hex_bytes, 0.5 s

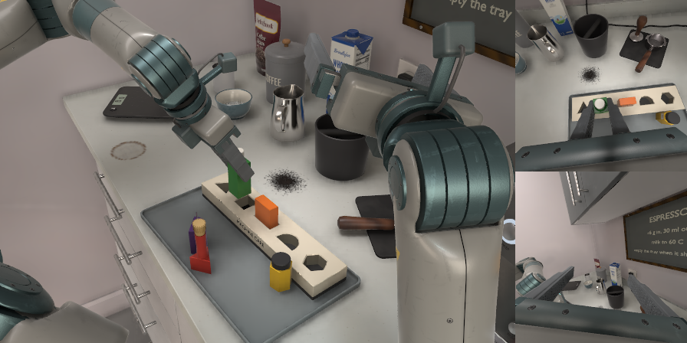R 127 233 551, -4 7 100, 96 29 1, 128. L -40 505 729, 38 88 29, 61 0 -79, 29. Camera 619, -1 58 82, 100 1 0

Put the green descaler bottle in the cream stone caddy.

80080080080080080000080881384D7FB80080FDAE
